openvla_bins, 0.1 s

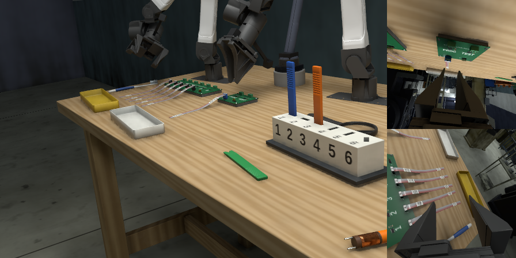R -157 -245 1560, -21 78 -59, -84 -45 -31, 75. L 120 -145 1330, -52 84 -14, 51 18 -84, 29. Camera 334, -10 -95 -30

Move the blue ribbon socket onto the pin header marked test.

128 128 128 128 128 128 255 124 133 128 129 127 127 99
